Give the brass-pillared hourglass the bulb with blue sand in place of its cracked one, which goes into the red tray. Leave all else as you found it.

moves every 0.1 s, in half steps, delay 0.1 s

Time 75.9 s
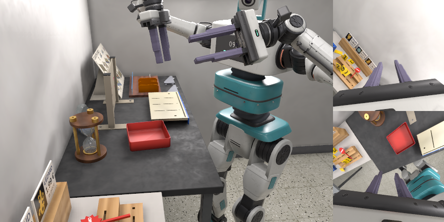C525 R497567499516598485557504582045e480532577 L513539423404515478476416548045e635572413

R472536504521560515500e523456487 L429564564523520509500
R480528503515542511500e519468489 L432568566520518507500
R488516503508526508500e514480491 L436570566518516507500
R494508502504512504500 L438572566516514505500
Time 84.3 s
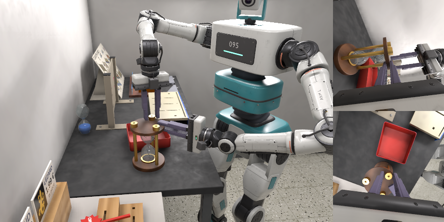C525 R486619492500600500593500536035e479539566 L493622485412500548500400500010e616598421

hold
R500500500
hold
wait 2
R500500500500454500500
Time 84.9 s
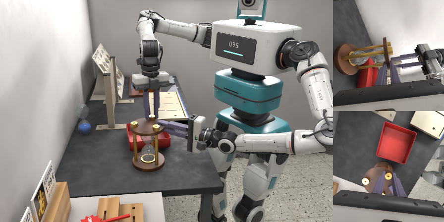C525 R486619492500600500593500536024e479539566 L493622484412500548500400500010e616598421

R500500500500408500500
R500500500500392500500
R500500500500390500500
R500500500500390500500e498506502
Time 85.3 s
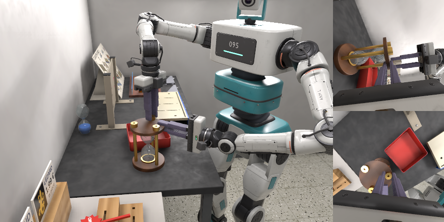C525 R486619492500600500552500585024e479541567 L493622484412500548500400500010e616598421

R500500500500390500500
R500500500500390500500
R500500502500390500500
R500500502500390500500
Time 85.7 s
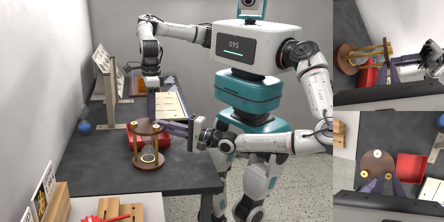C525 R486619492500600500472500596024e478543567 L493622485412500548500400500010e616598421

R500500502500390500500
R500500502500390500500
R500500502500390500500
R500500502500392500500
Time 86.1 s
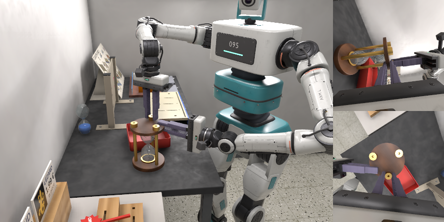C525 R486619492500600500410500543024e478546567 L493622485412500548500400500010e616597421

R500500502500392500500e500500500
R500500502500390500500
R500500502500390500500
R498500502502390500500
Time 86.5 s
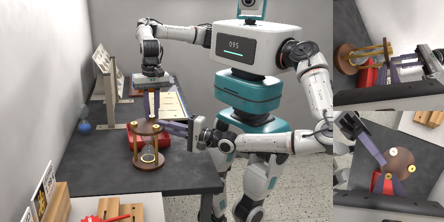C525 R486619492500600500407500463024e478547567 L493622485412500548500400500010e616598421

R498500502502390500500
R498500502500390500500
R498500502500390500500
R498500502502390500500
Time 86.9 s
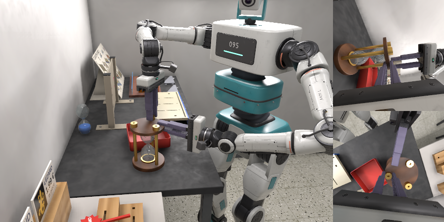C525 R486619492500600500465500406024e477549567 L493622485412500548500400500010e616598421

R498500502502390500500
R498500502500390500500
R498500502500390500500e500498500
R498500500500392502500
